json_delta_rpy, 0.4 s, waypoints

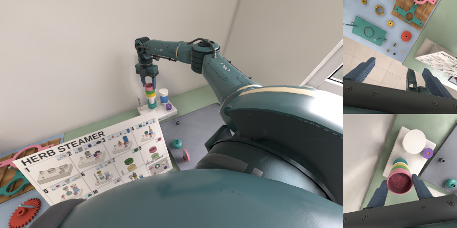R 603 -358 216, 0 1 -100, -91 -42 -1, 55. L 437 367 434, 0 0 -100, 0 -100 0, 110. Base. Head -43 46. Camera 88 -55 578, 51 -48 -72, -68 -73 0

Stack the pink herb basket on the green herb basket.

{"right": {"position": {"x": 0.1, "y": 0.2, "z": -2.6}, "rotation": {"roll": -0.1, "pitch": -0.2, "yaw": 0.0}, "grip": 0.59}, "left": {"position": {"x": 0.3, "y": 0.3, "z": 0.1}}, "base": {"forward": -0.1, "left": -0.1, "turn_left": 0.0}}
